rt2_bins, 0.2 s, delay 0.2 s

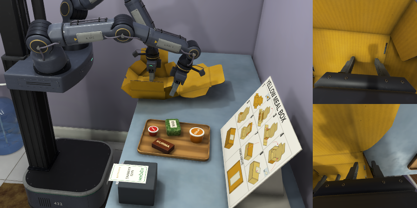R 605 -84 852, -34 -1 -94, 3 -100 0, 40. L 487 86 815, 0 0 -100, -3 100 0, 60. Base. Camera 667 -1394 1593, -9 84 -53, 99 11 2

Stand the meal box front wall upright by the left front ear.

0 128 128 128 128 128 128 255 128 128 128 128 128 128 116 128 128 128
